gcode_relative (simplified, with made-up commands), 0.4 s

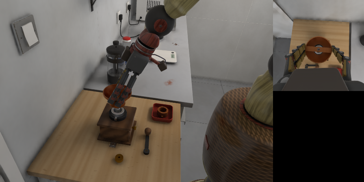R 566 21 192, 43 1 -90, 4 -100 0, 98. Camera 465 588 608, 5 -81 -58, -99 -9 4

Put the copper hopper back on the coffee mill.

G91 G1 X-1.2 Y-0.4 Z-13.1 A0.0 B0.2 C0.0 S88.7
